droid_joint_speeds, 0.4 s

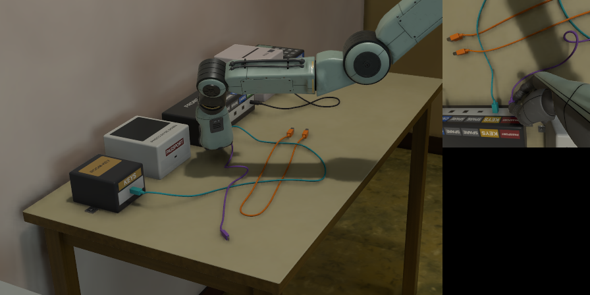R joints 11 40 48 -30 -81 -113, 703 -287 50, 19 -90 -38, -17 35 -92, 0, tips 30 62 143, 28 83 152, 7 49 77, -13 45 71. Torso joints 665. Base. Camera 746 1460 805, -3 -91 -42, -100 6 -5

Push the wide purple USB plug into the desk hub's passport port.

[0.00, 0.00, -0.01, -0.02, 0.00, 0.00, 1.00, 0.000, 0.000, 0.000, 0.000, 0.000, 0.000, 0.000, 0.000, 0.000, 0.000, 0.000, 0.000, 0.000, 0.000, 0.000, 0.002]
